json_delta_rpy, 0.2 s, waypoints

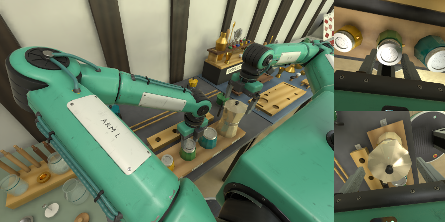R 361 -220 207, 1 0 -100, -99 12 -1, 110. L 364 35 111, 0 1 -100, -2 -100 -1, 52. Base. Camera 109 314 619, 62 -40 -68, -55 -84 0

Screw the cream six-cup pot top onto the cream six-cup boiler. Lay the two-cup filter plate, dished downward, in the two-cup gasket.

{"right": {"position": {"x": -0.4, "y": 0.0, "z": -0.2}, "rotation": {"roll": 0.1, "pitch": 0.0, "yaw": 26.0}}, "left": {"position": {"x": -0.1, "y": -0.1, "z": -0.1}, "rotation": {"roll": 0.1, "pitch": -0.1, "yaw": 0.6}, "grip": 0.40}, "base": {"forward": 0.2, "left": -0.5, "turn_left": 0.0}}
